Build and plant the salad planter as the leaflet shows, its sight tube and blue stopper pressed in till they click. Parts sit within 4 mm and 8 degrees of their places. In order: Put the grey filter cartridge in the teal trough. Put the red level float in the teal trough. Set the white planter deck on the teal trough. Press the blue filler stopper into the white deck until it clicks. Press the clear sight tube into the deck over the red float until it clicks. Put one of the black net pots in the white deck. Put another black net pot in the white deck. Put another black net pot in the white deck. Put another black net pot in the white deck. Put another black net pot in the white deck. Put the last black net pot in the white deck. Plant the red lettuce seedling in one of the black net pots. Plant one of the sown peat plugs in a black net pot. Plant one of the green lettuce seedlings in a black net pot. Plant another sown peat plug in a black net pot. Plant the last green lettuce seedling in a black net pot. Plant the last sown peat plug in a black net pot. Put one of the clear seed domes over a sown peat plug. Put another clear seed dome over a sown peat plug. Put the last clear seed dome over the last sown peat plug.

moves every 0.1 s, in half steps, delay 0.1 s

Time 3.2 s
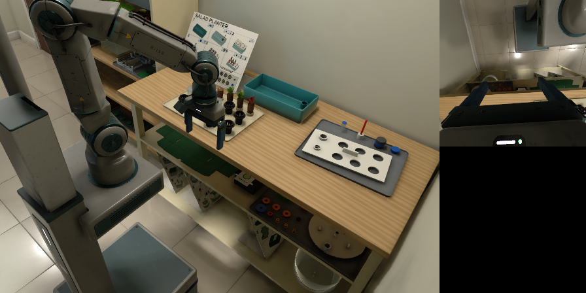C541 R495662443500600500423500564110e413570440

hold
B500500498
B500500493
B500500484
B500500475
B500500466
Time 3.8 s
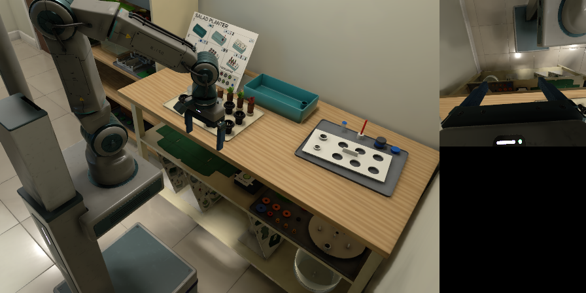C541 R495662442501600500424500565110e413570440

B500500460
R500500498 B500500452
B500500446
B500500439
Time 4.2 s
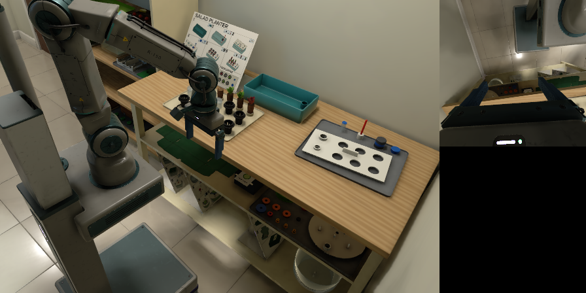C541 R495662432501600500431500573110e413570440

B500500434
B500500428
B500500423
B500500418
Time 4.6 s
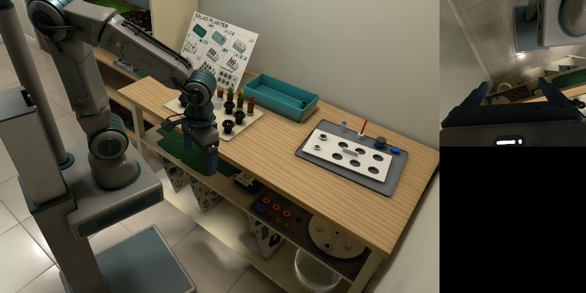C541 R492662417500600500445500584110e413570439

B500500415
B500500412
B500500410
B500500408
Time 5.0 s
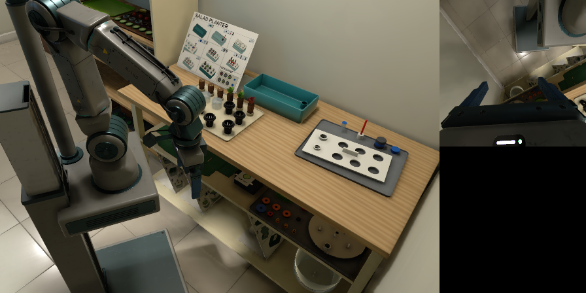C541 R485662398500600500466500594110e413570438

B500500407
B500500408
B500500409
B500500411
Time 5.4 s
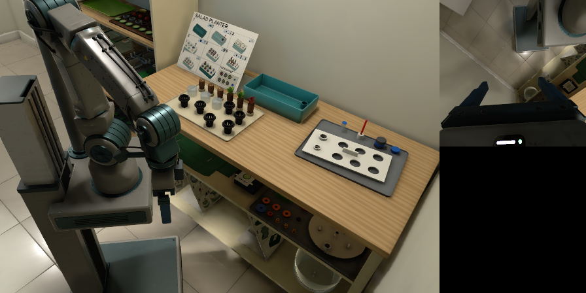C541 R472662380500600500491500600110e412570437

B500500412
B500500416
B500500420
B500500425
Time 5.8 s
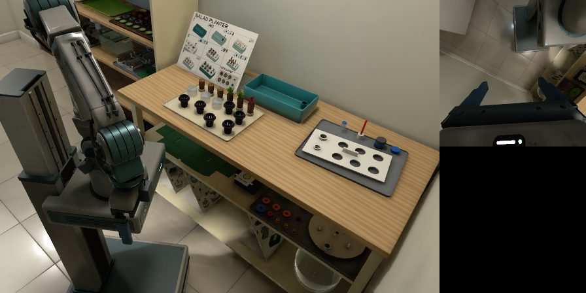C541 R455662367500600500515500599110e411570436

B500500430
B500500435
B500500442
B500500449
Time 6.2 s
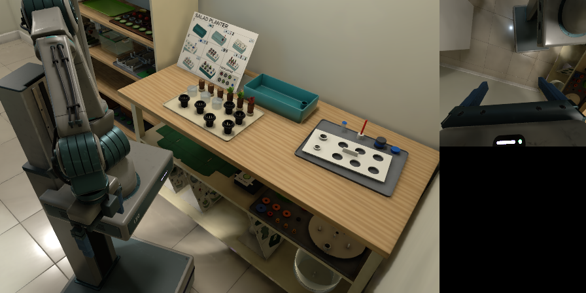C541 R440662359500600500534500594110e411570435

B500500457
B500500464
B500500471
B500500479
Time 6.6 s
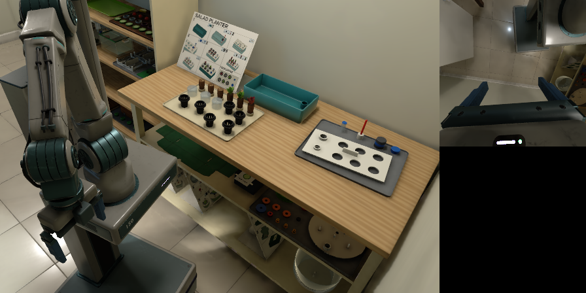C541 R429662356500600499546500589110e410570435

B500500487
R502500500 B501500495
B508500500
B520500501
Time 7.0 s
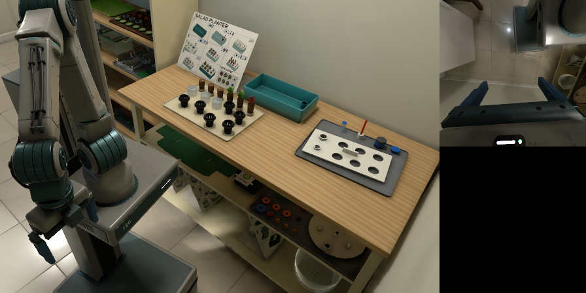C541 R426662355500600499550500587110e410570435

B533500501
B545500500
B555500500
B563500499
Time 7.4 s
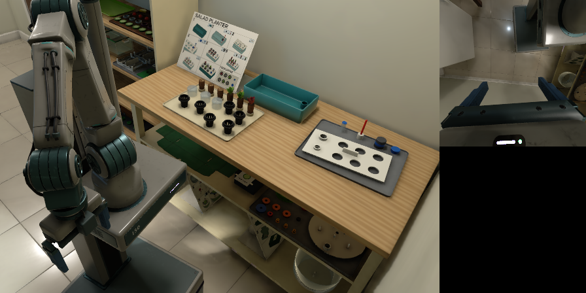C541 R436662349500600499550500587110e420570429

B567500499
B570500499
B569500499
B567500499
